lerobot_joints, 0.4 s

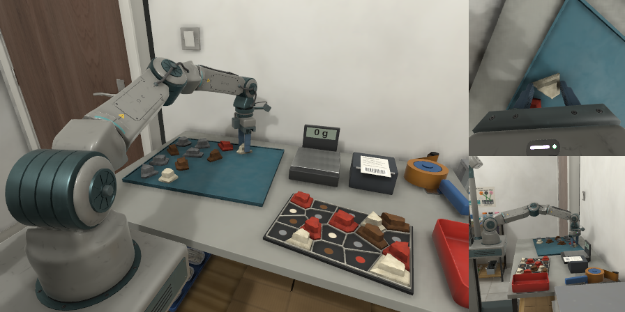R joints -15 73 -51 49 50 75 27, 752 -40 31, -1 1 -100, -77 -64 0, 53. Torso joints 525. Base. Camera -179 -363 455, 84 33 -43, 36 -93 -1
{"j1.pos": -14.6, "j2.pos": 72.9, "j3.pos": -50.7, "j4.pos": 49.2, "j5.pos": 50.3, "j6.pos": 75.1, "j7.pos": 27.4, "grip.pos": 49, "t1.pos": 525.3, "forward.pos": 0.0, "left.pos": 0.0, "turn_left.pos": 0.0}

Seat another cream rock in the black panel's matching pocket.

{"j1.pos": -14.6, "j2.pos": 73.0, "j3.pos": -50.6, "j4.pos": 49.3, "j5.pos": 50.3, "j6.pos": 74.9, "j7.pos": 27.4, "grip.pos": 12, "t1.pos": 525.3, "forward.pos": 0.2, "left.pos": 0.0, "turn_left.pos": 0.0}
